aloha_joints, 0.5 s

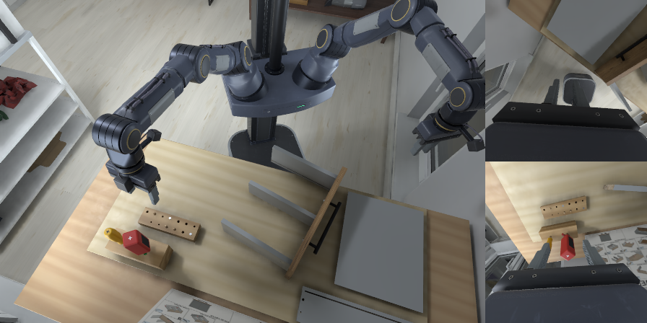R joints 20 45 -18 22 -5 95 5, 568 -549 318, 12 -10 -99, 61 79 0, 65. L joints -4 43 2 49 -22 91 6, 601 238 291, 0 0 -100, 0 -100 0, 26. Torso joints 560. Base. Camera 920 -356 988, -50 10 -86, 23 97 -2
[-0.072, 0.743, 0.042, 0.849, -0.377, 1.587, 0.101, 0.24, 0.351, 0.784, -0.311, 0.385, -0.096, 1.653, 0.080, 0.59, 0.560, 0.000, 0.000, 0.000]

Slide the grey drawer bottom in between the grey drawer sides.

[-0.073, 0.742, 0.042, 0.851, -0.377, 1.586, 0.102, 0.24, 0.352, 0.784, -0.311, 0.386, -0.096, 1.653, 0.079, 0.59, 0.560, 0.037, 0.146, -0.094]
